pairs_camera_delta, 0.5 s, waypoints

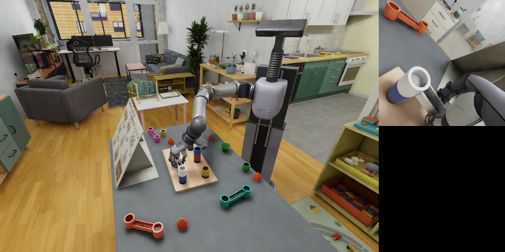R -50 172 830, 0 87 50, -96 14 -25, 20, tips 12 20 105, 19 53 106, 5 53 105, -9 36 47. Base. Camera 636, 0 -87 -49

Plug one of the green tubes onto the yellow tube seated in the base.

position x=+16 y=-30 z=-15 rotation rx=-0.1 ry=-2.0 rz=-1.1 grip=+32 thumb thumb_x=+0 thumb_y=-14 thumb_z=-1 index index_x=+0 index_y=+19 index_z=-1 middle middle_x=+0 middle_y=+17 middle_z=+0 ring ring_x=+1 ring_y=-2 ring_z=+6
